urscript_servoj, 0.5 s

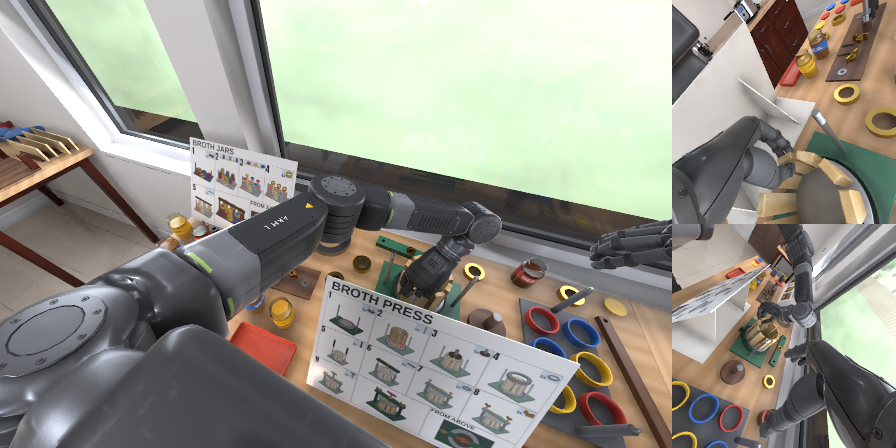R joints 100 64 -96 81 131 -77 -79, 475 -327 326, 11 5 -99, 0 100 5, 96, tips 15 -12 123, 21 106 124, 4 106 125, -13 107 122, -28 104 102. L joints 76 -4 -98 54 101 -108 -147, 404 -5 122, 0 1 -100, 88 -47 -1, 7, tips 16 -35 124, 24 -57 126, 7 -57 125, -10 -43 56, -22 -42 51. Torso joints 374. Base. Head 27 48. Camera 63 33 684, 59 31 -75, 46 -89 0
servoj([1.7428, 1.1113, -1.6822, 1.4111, 2.2834, -1.3352, -1.3707]) # right
rq_move(0) # right
set_thumb([0.015, -0.012, 0.123]) # right
set_index([0.021, 0.106, 0.124]) # right
set_middle([0.004, 0.106, 0.125]) # right
set_ring([-0.013, 0.107, 0.122]) # right
set_little([-0.028, 0.104, 0.102]) # right
servoj([1.3204, -0.0777, -1.7032, 0.9389, 1.7692, -1.8894, -2.5702]) # left
rq_move(236) # left
set_thumb([0.016, -0.035, 0.124]) # left
set_index([0.024, -0.057, 0.126]) # left
set_middle([0.007, -0.057, 0.125]) # left
set_ring([-0.010, -0.043, 0.056]) # left
set_little([-0.022, -0.042, 0.051]) # left
set_torso([0.374])
set_base([0.000, 0.000, 0.0000])
set_head([0.4742, 0.8395])

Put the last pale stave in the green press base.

servoj([1.8645, 1.0361, -1.8125, 1.4042, 2.3428, -1.4355, -1.3458]) # right
servoj([1.3169, -0.0797, -1.7052, 0.9339, 1.7669, -1.8868, -2.5739]) # left
rq_move(255) # left
set_thumb([0.018, -0.050, 0.119]) # left
set_index([0.023, -0.048, 0.123]) # left
set_middle([0.006, -0.051, 0.122]) # left
set_ring([-0.010, -0.044, 0.055]) # left
set_little([-0.021, -0.042, 0.051]) # left
set_torso([0.375])
set_base([0.000, 0.000, 0.0003])
